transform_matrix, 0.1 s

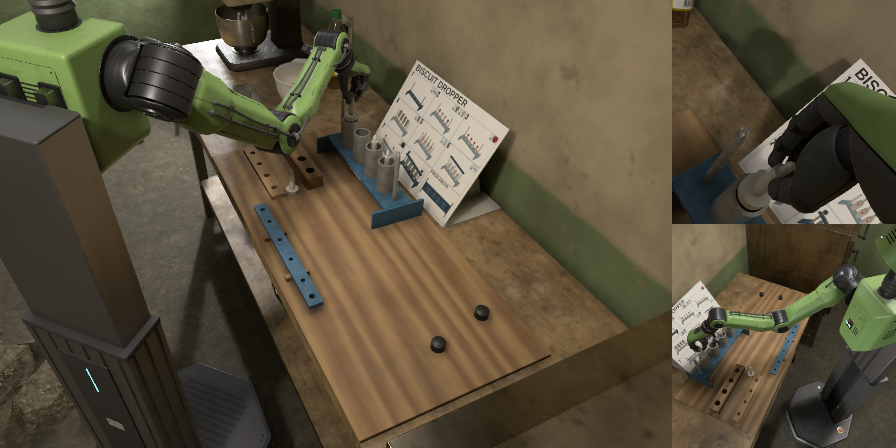R 696 -262 225, 2 1 -100, 96 -29 2, 8, tips 14 35 124, 23 58 125, 6 57 125, -10 43 56. Base. Camera -584 -730 969, 69 28 -66, 37 -93 0
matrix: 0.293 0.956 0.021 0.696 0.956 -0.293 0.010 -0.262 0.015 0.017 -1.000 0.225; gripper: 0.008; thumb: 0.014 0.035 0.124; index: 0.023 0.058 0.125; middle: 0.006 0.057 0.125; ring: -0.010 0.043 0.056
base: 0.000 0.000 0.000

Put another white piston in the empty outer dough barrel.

matrix: 0.295 0.955 0.021 0.696 0.956 -0.295 0.007 -0.262 0.013 0.018 -1.000 0.219; gripper: 0.000; thumb: 0.014 0.046 0.120; index: 0.022 0.051 0.123; middle: 0.006 0.052 0.122
